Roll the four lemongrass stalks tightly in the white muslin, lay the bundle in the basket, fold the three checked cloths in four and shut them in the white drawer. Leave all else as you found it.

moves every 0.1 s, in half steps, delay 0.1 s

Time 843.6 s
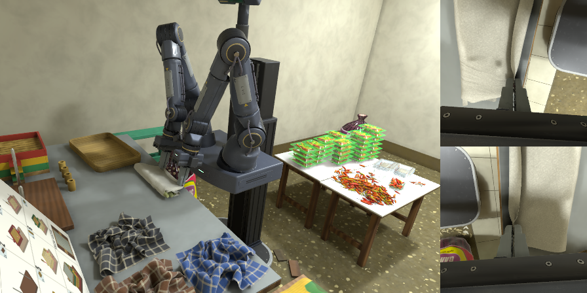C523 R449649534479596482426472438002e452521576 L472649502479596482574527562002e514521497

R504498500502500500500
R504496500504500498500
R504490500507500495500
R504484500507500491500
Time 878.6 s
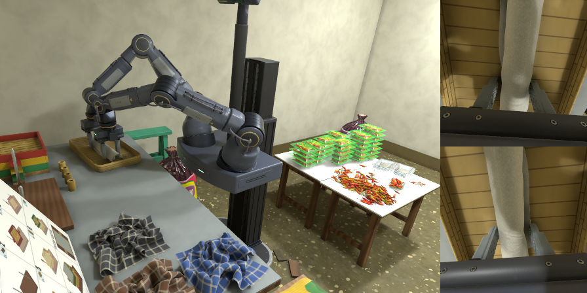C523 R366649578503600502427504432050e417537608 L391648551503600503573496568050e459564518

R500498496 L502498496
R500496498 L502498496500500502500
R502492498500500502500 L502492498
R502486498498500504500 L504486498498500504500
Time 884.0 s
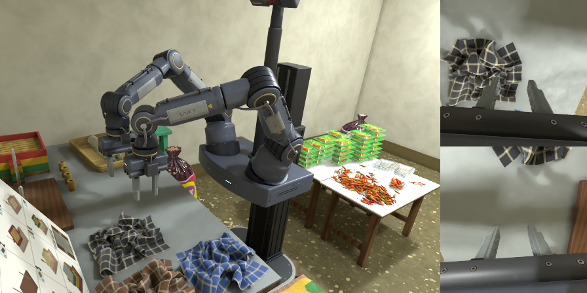C523 R429624467499600500420499440045e455544539 L457625438499600500579501561045e530541449

B486550500
B488542500
B491530500
B495518500
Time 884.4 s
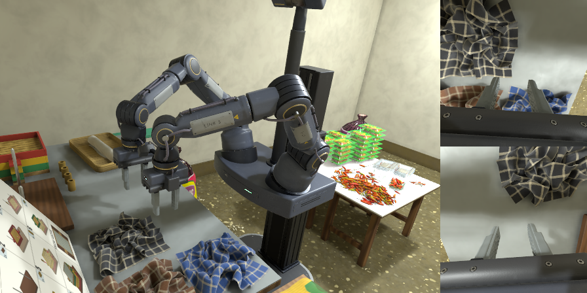C523 R444625454500600500420500440045e472545525 L472625425500600501580500560045e546542436

hold
hold
hold
hold
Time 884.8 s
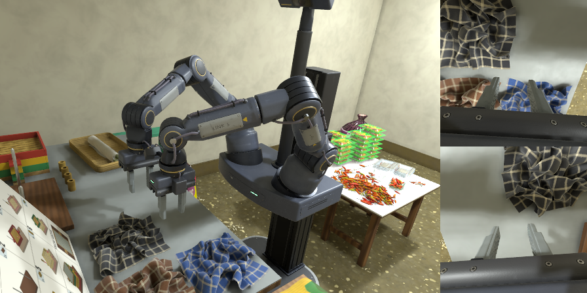C523 R447626452500600500420500440045e476545522 L475626423500600500580500560045e549542433

hold
hold
hold
R500508500500492500479 L500508500500498500479
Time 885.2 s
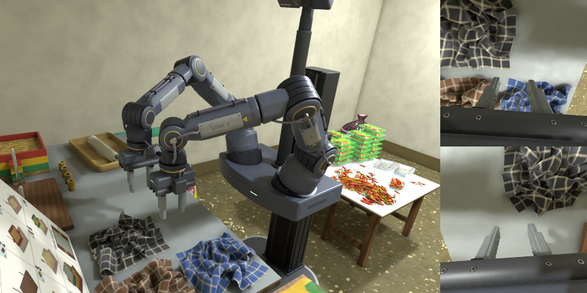C523 R447625452500600500420500440045e476545522 L476625423500600500580500560045e550542433

R498518498498484502500 L498518500498496502500
R497532494498476502500 L494530497498494502500
R497538494498470502500 L492538497498494502500
R497542492498468502500 L493542493498494502500
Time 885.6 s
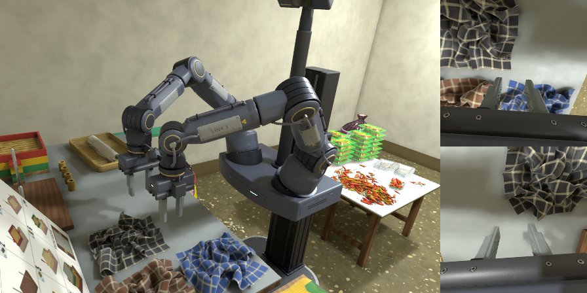C523 R447629451499600499427499432045e475547521 L475629422499600500578501562029e549543432

R497540494496468504500 L495542493498492504500
R497542492496466504500 L494540495498492504500
R497540492496468502500 L494538497498494504500
R497542494498472502500 L492540497498494502500
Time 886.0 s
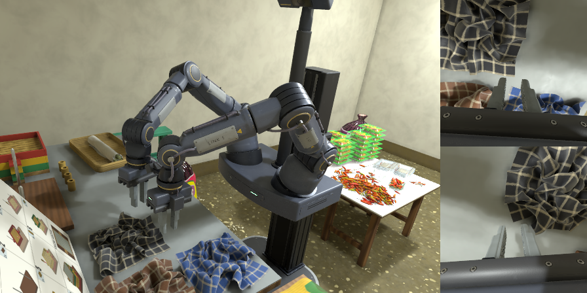C523 R446638449498600497445496417024e472551520 L473638421497600498575503566024e546547431

R498540496498478502500 L494542495498494502500
R500538498 L498538498
R500534500500496500500 L502534500
R502528502 L502528502
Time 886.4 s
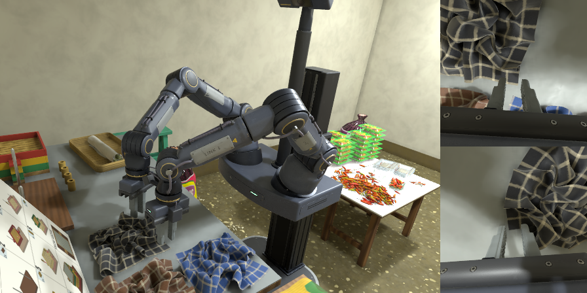C523 R445647448498600495458495409024e470556518 L472647420496600497573505568024e543550430

R502520502 L500520502
R500510502 L502510502
L502502502
hold
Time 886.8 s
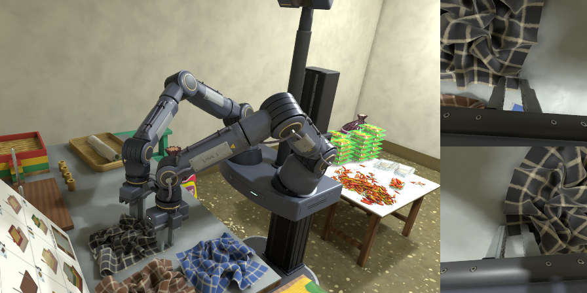C523 R445651448498600495459495409024e469558517 L472651420496600497573505569023e541552430

hold
hold
R500500502500500500494 L502500502500500500494
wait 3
R500500500498500502494 L500500500498500500494
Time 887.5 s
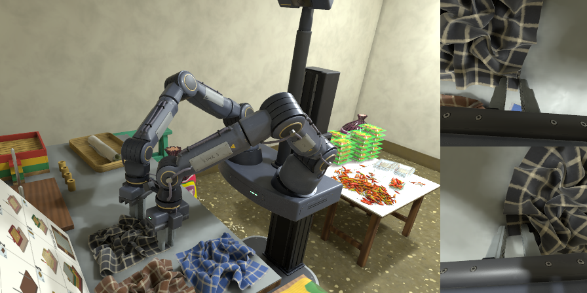C523 R445651448498600496459495409018e469558517 L472651420496600497573505569018e541552430

hold
R502500502500500500496 L500500500500500500496
hold
R502500500500500500497 L500500502500500500497
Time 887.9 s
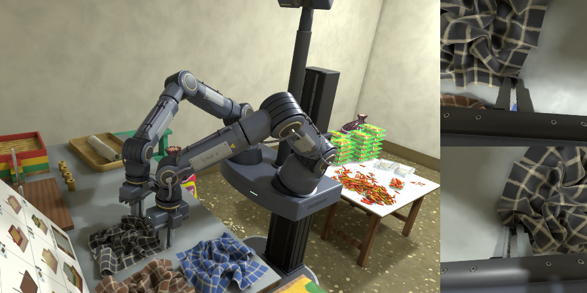C523 R445651448498600495459494409009e469558517 L472651420496600496573505569008e541552430

L502500502
R504502502500500500497
hold
L502502500500500500497
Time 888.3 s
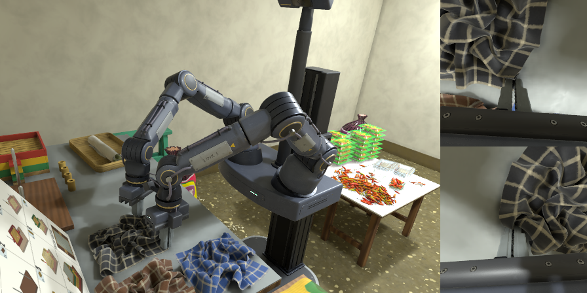C523 R445651448498600495459494409002e469558517 L472651420496600496573505569004e541552430

R502502502500500500504
hold
hold
hold
L500504502500500500504
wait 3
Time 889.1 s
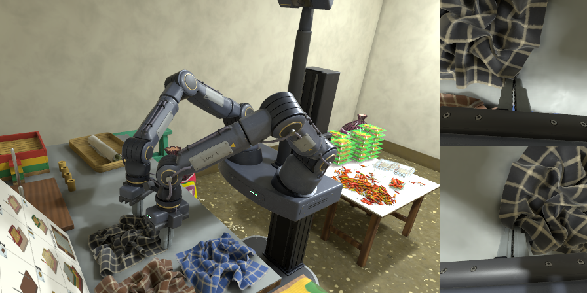C523 R445651448498600495459494409002e469558518 L472651420496600496572505569003e541552430

R502496500 L502500500500502500533
R502492502 L502494500
R502484502 L502484502
R502478502 L502478504
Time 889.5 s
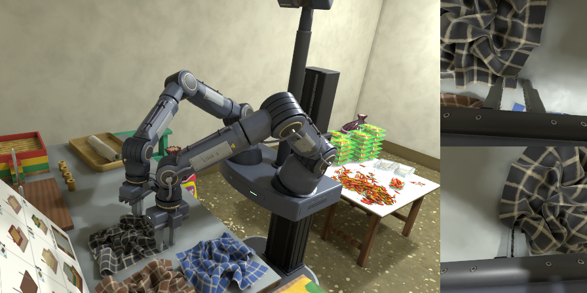C523 R445651448498600495459494409002e469558518 L472650420496600496573505568036e541552430

R502476500 L500476502
R502478500 L500478500
R502482502 L500482502
R502488502 L502488502
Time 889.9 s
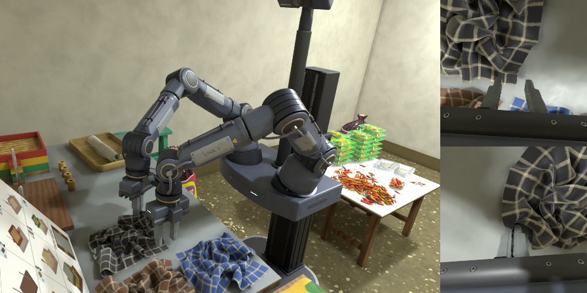C523 R445646447498600495459494409002e470556519 L472646420496600496573505568036e543550431

hold
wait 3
R500498502 L500498502
R498498504 L498498504
hold
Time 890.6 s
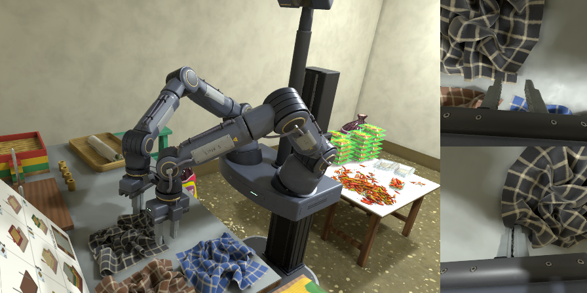C523 R445645447498600495459494409002e470555519 L472645420496600496573505568036e543550431

hold
hold
L500502500
L498506498502502500500
L497514494502504498500
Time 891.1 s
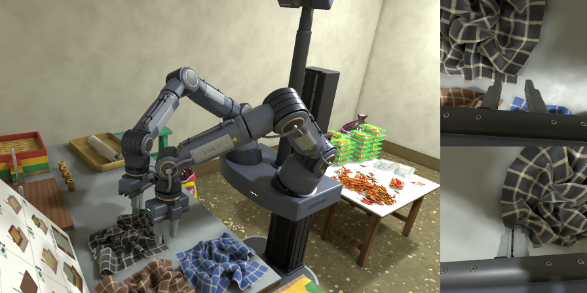C523 R445645448498600495459494409002e470555519 L471645420496600496573505568036e543550431

L497518494502504498500
L497520494500504498500
L496518496500504498500
L498514498
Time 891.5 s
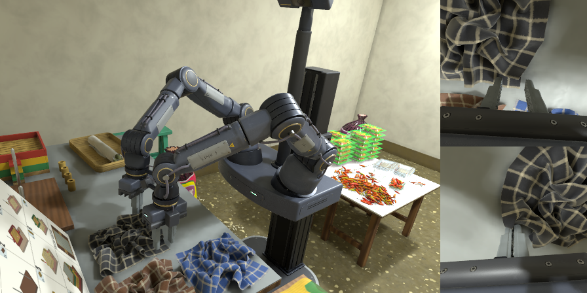C523 R445645448498600495459494409002e470555519 L471649419497600498575503566036e541553430

L500508500
hold
L502500502
hold
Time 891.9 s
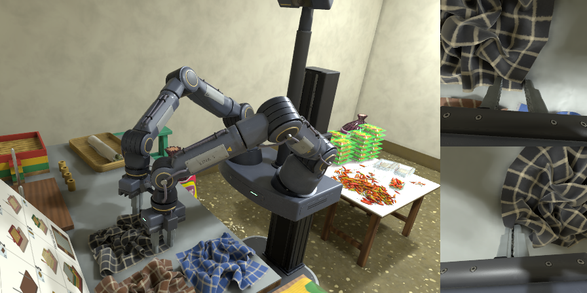C523 R445645448498600495459494409002e470555519 L470651418498600498576503565036e540555429

hold
L502498502500500500492
hold
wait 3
L500500502500500500492
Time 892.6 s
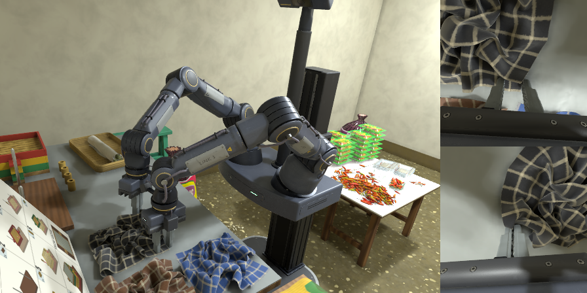C523 R445645448498600495459494409002e470555519 L470651418498600498576502565028e540555429

hold
L500498502500500500492
hold
L502500500500500500495
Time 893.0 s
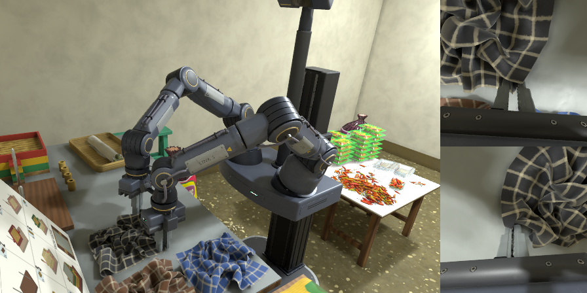C523 R445645448498600495459494409002e470555519 L470651418498600498576502565012e540555429

hold
L502500500500500500497
hold
L502500502
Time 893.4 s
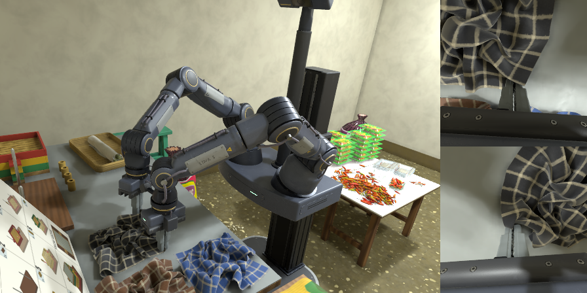C523 R445645448498600495459494409002e470555519 L470651418498600498576502565002e540555429

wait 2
R499482508500506500500 L502482504
R497462516500512500500 L501462506
R495438528500520500500 L503434510498502502500
R494428540500524500500 L505420514
R496430542500520500500 L506422521498504502500
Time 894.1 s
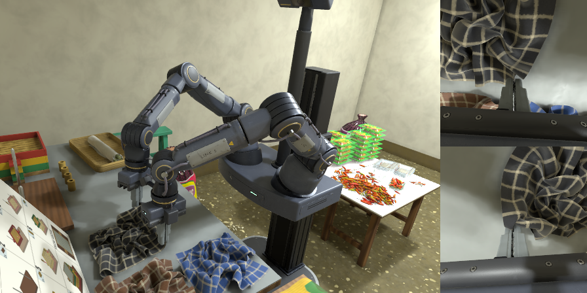C523 R444638451497600495451494413002e471550522 L470644419498600498576503565002e542551431

R496438542498516502500 L506430523498504504500
R498442544498514502500 L508434525498504504500
R498440546498514502500 L510432527498504504500
R500438548498514502500 L509430529498504504500
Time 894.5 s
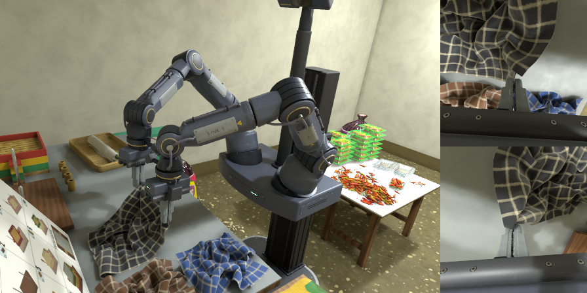C523 R443625459496600494441492420002e473541532 L471629423495600496577506563002e547543434

R499436550498514502500 L509430531498504504500
R501438550498514502500 L509430533498504504500
R501440552498514502500 L509432535
R501440552498510502500 L511434537498502502500e523478516
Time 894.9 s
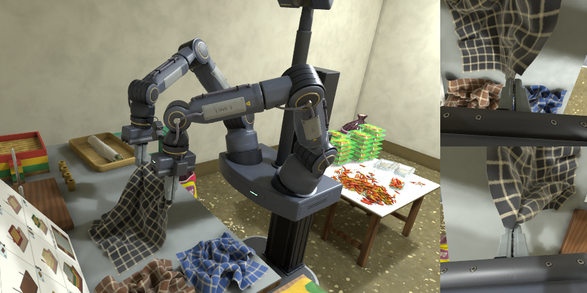C523 R442612469494600493433490427002e477532542 L473615429492600495579509560002e553535439

R503440555498508504500 L510436541496502504500e525478516
R505442555498508504500 L512436543496500504500
R505444555498508504500 L512440547498500504500
R505444557498506504500 L512440549498500504500
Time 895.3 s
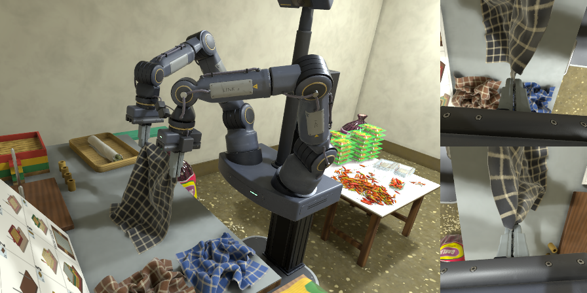C523 R443600480491599491428487431002e483526554 L475602437490599492579512560002e558530443

R507442559498506504500 L512440549498500504500
R507444557498506502500 L512442547498500504500
R505446557498506502500 L512442549498500504500
R505444557498506504500 L512440549498500504500
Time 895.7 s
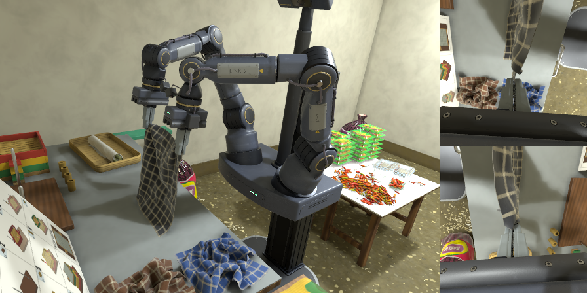C523 R444589492488599490426484435002e490521566 L477590447487599491579516560002e563526448

R507444557498506504500 L512440549498500504500
R507446553498506504500 L512444545498500504500
R506452549498506504500 L512448543498500504500
R504462539 L509460533
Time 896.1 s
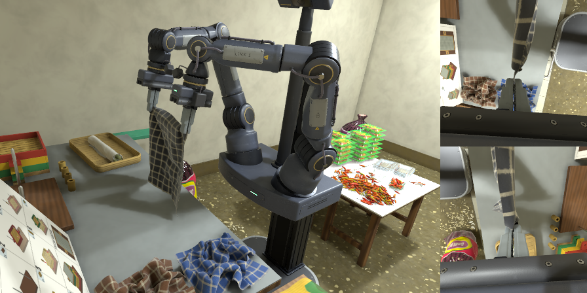C523 R445577503485598488423481439002e497519576 L479577457485598489578519559002e566523452

R504476526498504502500 L506474523498500502500
R503488512 L503488508
hold
R502498500 L502498500
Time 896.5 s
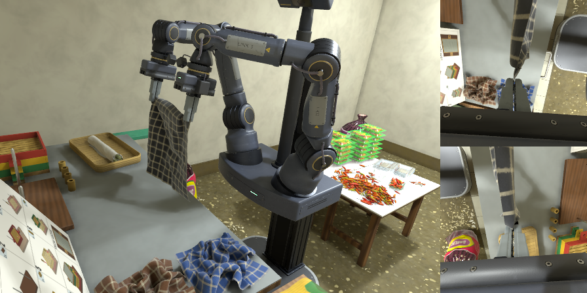C523 R445572509483598487422479441002e500518581 L480571462483598487578521559002e566521454

hold
hold
hold
hold
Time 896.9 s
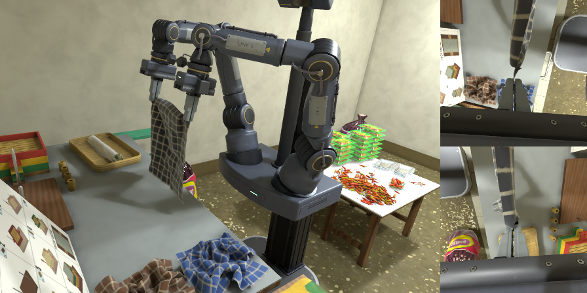C523 R445572509483598487422479441002e500518581 L480571462483598487578521559002e566521454

hold
hold
hold
hold
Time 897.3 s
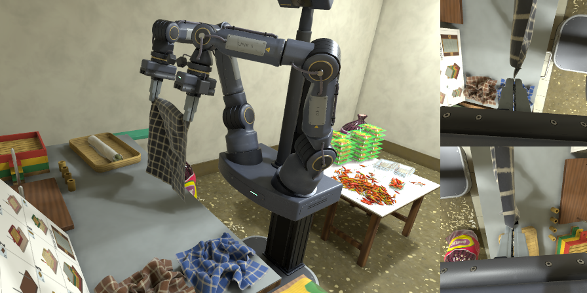C523 R445572509483598487422479441002e500518581 L480571462483598487578521559002e566521454

hold
hold
hold
hold
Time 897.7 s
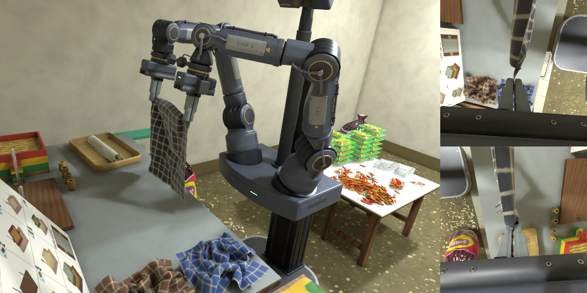C523 R445572509483598487422479441002e500518581 L480571462483598487578521559002e566521454

hold
hold
hold
hold
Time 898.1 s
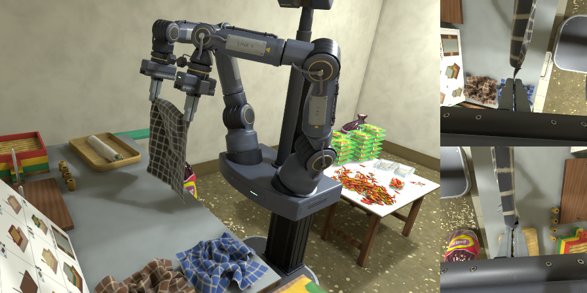C523 R445572509483598487422479441002e500518581 L480571462483598487578521559002e566521454

hold
hold
hold
hold
